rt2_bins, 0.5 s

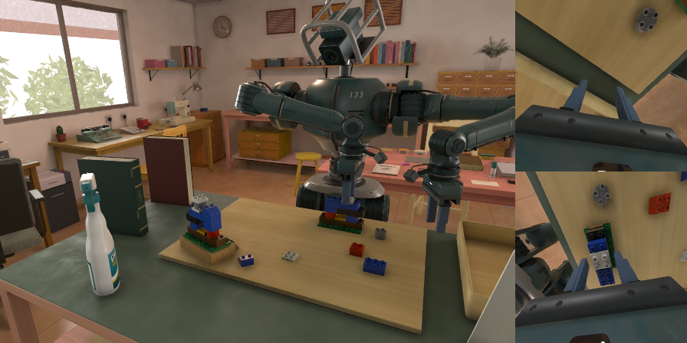R 313 93 110, 0 -1 -100, 100 -1 0, 47. L 341 322 86, 0 0 -100, -93 -37 0, 50. Base. Camera 1236 281 474, -85 -44 -29, -46 89 -3

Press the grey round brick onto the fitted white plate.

0 130 127 141 128 128 124 139 128 119 127 128 128 128 140 128 128 128
